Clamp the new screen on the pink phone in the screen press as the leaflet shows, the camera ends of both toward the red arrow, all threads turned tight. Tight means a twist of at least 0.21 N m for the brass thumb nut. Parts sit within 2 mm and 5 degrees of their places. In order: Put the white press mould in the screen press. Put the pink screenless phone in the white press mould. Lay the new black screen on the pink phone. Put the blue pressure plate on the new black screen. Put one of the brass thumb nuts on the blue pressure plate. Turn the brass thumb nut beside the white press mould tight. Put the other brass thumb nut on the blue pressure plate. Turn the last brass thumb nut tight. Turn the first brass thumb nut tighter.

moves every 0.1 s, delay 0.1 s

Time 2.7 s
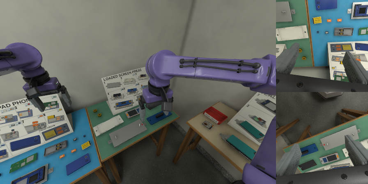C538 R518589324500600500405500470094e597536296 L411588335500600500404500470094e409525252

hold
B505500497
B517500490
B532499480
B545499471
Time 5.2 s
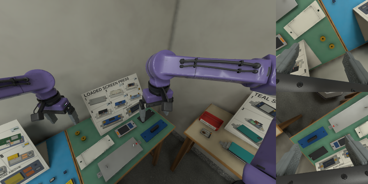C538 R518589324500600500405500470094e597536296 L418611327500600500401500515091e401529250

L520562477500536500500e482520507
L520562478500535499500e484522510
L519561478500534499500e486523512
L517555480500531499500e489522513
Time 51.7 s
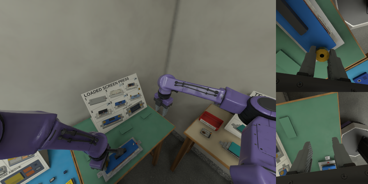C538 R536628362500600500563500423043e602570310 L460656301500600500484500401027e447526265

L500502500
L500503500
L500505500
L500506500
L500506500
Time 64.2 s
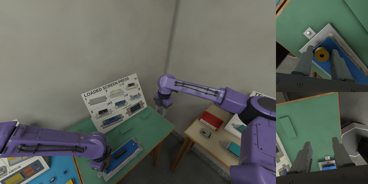C538 R536628362500600500563500423043e602570310 L461659301500600500505500600038e408545272

L499500500500427500500e527478500
L499499500500428500500
L500499500500428500500
L500500501500428500500e534479498
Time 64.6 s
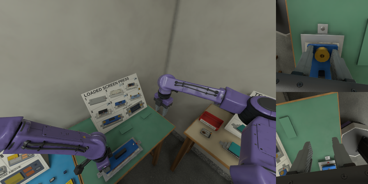C538 R536628362500600500563500423043e602570310 L461659301500600500434500575038e417538272

L500500501500428500500
L500500501500428500500
L500499500500428500500
L499500500500428500500e535487495
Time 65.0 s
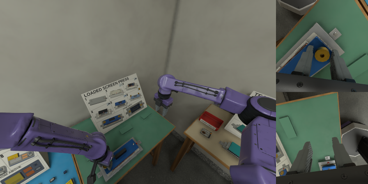C538 R536628362500600500563500423043e602570310 L461659301500600500400500507038e429532271

L499500500500428500500
L500500500500428500500
L499499500500428500500
L500499500500430500500e529494495
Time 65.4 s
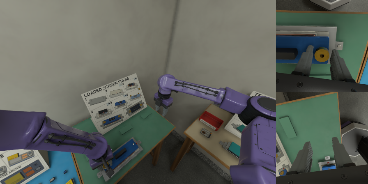C538 R536628362500600500563500423043e602570310 L461659301500600500424500435038e439529269

L500500500501441500500
L500500500501455500500
L500500500500473500500
L499500500500488500482
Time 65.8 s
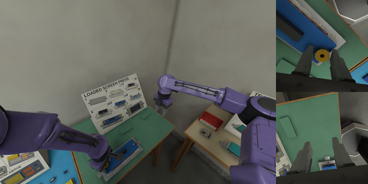C538 R536628362500600500563500423043e602570310 L461659301500600500476500403038e446528268

L499500501500508500500
L499500500500526500500
L500500501500545500500e480503504
L500500501500558500500
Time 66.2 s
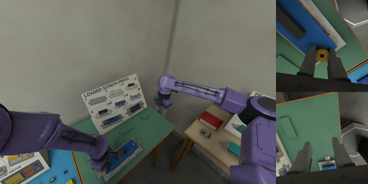C538 R536628362500600500563500423043e602570310 L460659301500600500468500405027e444528268

L500500500500567500490
L500500500500571500500e466508506
L500500500500572500500
L500500500500573500500
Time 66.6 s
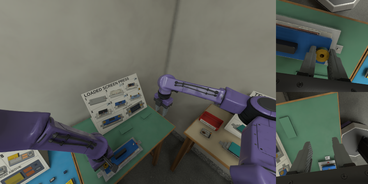C538 R536628362500600500563500423043e602570310 L461659301500600500414500448027e434530270

L500500500500573500500e461516505
L500500500500573500500
L500500500500572500500
L500500500500572500500e461522503
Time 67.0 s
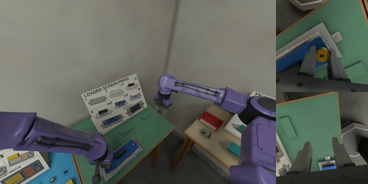C538 R536628362500600500563500423043e602570310 L461659301500600500403500524027e423535271

L500500500500573500500
L500500500500573500500
L500500500500573500500e467526501
L500500500500573500500
